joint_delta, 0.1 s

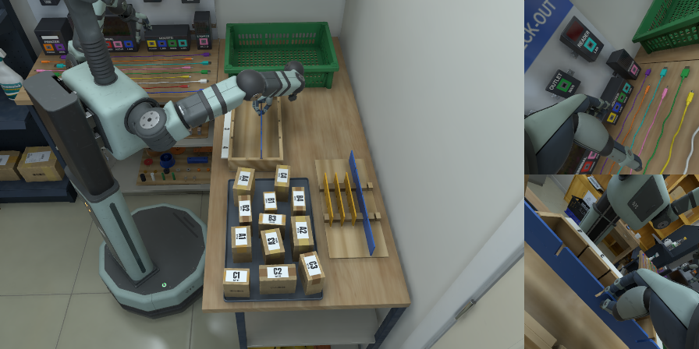R joints 109 21 19 55 -50 -93 -90, 499 -200 92, -12 2 -99, -73 68 10, 0, tips 12 34 103, 19 45 105, 5 44 105, -8 32 49. L joints 162 -12 -49 133 -28 -2 1, 399 390 200, 1 0 -100, -88 -47 -1, 81, tips 13 10 103, 18 -89 104, 3 -89 105, -11 -90 102. Torso joints 661. Base. Camera -297 -1030 1098, 45 46 -77, 72 -69 0

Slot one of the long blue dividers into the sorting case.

R497499499498500501499501t506532479i496483491m498483489r500500500 B500500500
